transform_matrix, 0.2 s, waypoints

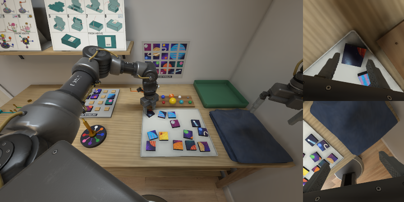R 589 -232 271, 0 0 -100, 0 -100 0, 110. L 568 295 43, 0 0 -100, 92 -40 0, 60. Base. Head 29 43. Camera 122 40 606, 64 35 -68, 48 -88 0
right matrix: 1.000 0.000 0.000 0.589 0.000 -1.000 0.000 -0.232 0.000 0.000 -1.000 0.271; gripper: 0.110
left matrix: 0.399 0.917 -0.001 0.568 0.917 -0.399 0.002 0.295 0.001 -0.001 -1.000 0.043; gripper: 0.060
base: 0.000 0.000 0.000
head: 0.498 0.751

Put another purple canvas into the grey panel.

right matrix: 1.000 0.000 -0.001 0.589 0.000 -1.000 0.000 -0.232 -0.001 0.000 -1.000 0.271
left matrix: 0.399 0.917 0.000 0.568 0.917 -0.399 0.002 0.296 0.002 -0.001 -1.000 0.038
